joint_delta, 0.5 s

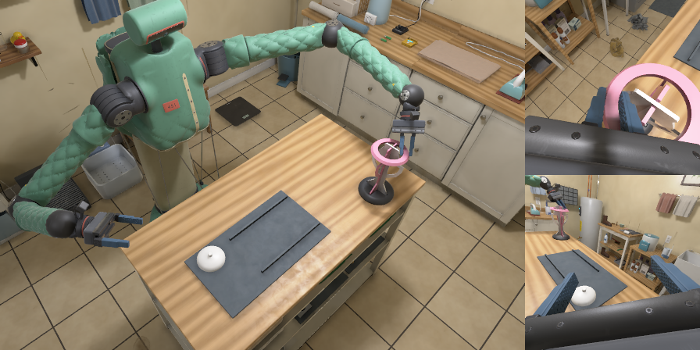R joints -18 53 40 129 109 -47 124, 581 -478 1169, 74 67 -9, 64 -66 40, 110. L joints 105 59 -105 80 -57 52 -58, 957 450 1134, 46 -51 -72, -86 -44 -24, 21. Torso joints 674. Base. Camera 1281 -617 2124, -47 46 -75, 69 72 1

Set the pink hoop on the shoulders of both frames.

R500500501500500500500500 L483501496502502481490498 B500500500
